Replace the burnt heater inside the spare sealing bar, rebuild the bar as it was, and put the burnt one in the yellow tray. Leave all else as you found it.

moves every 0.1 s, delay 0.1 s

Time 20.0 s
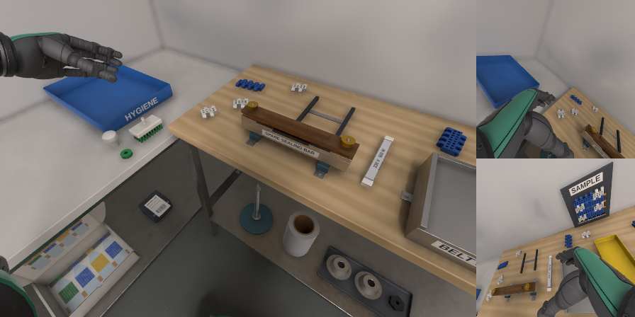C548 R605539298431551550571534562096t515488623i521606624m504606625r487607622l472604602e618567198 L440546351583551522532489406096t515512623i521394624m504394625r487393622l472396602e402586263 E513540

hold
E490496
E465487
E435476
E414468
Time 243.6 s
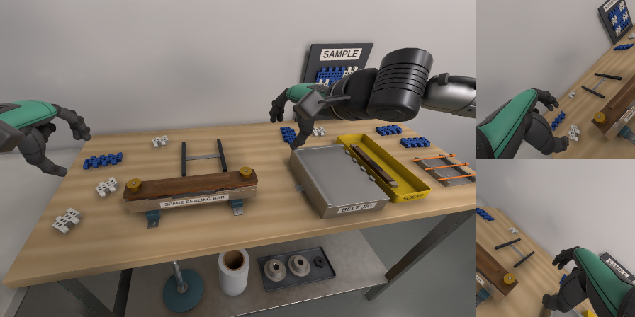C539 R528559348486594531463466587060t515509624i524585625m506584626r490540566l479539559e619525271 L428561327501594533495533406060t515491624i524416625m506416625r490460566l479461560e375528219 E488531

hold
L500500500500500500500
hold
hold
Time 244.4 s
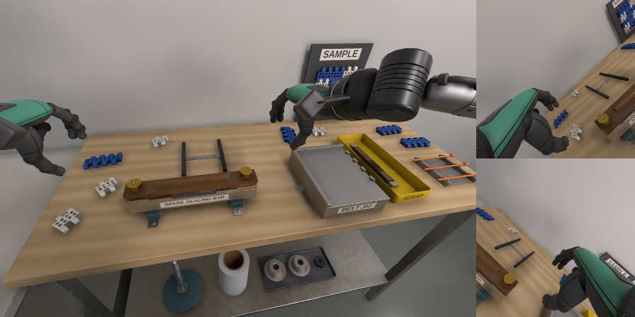C539 R529559348486594531463466587060t515509624i524585625m506584626r490540566l479539559e619525271 L427561327500594534499534406060t515491624i524416625m506416625r490460566l479461560e375528219 E488531

hold
hold
hold
hold
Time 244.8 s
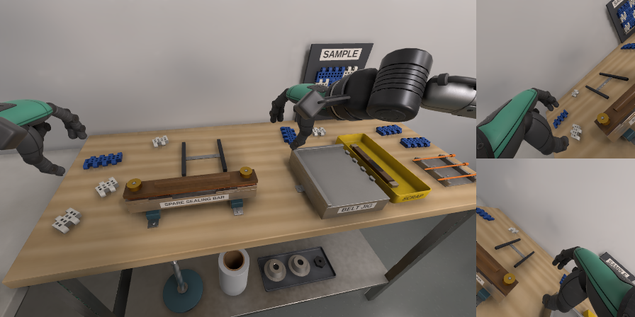C539 R529559348486594531463466587060t515509624i524585625m506584626r490540566l479539559e619525271 L427561327500594534499534406060t515491624i524416625m506416625r490460566l479461560e375528219 E488531

done
